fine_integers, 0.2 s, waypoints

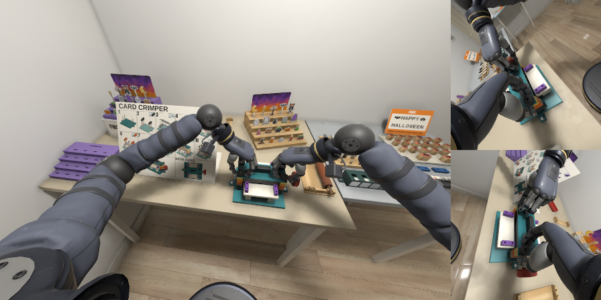R 490 -97 111, 0 -1 -100, 34 94 -1, 28, tips 15 25 124, 24 68 124, 6 68 124, -9 40 61, -21 39 55. L 478 53 112, 0 1 -100, -9 100 1, 29, tips 15 -25 125, 24 -69 125, 6 -68 125, -10 -40 61, -21 -39 55. Base. Camera 131 21 522, 72 18 -67, 25 -97 0
49034,-9705,11134,-5358,-30945,168,2791,1467,2532,12390,2399,6813,12444,589,6833,12411,-926,3958,6055,-2140,3909,5496,47806,5328,11168,1376,-31368,-146,2860,1545,-2491,12454,2394,-6879,12536,642,-6824,12461,-983,-4008,6148,-2118,-3927,5546,0,0,0

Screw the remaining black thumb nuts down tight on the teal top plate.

49084,-9759,11150,9023,-30070,78,2806,1487,2616,12388,2402,6673,12537,591,6721,12503,-1027,4061,6630,-2148,3913,5969,47678,5382,11115,15127,-27498,-112,2609,1537,-2804,12453,2396,-6650,12535,643,-6719,12525,-981,-4023,6496,-2068,-3885,5952,-19,0,10
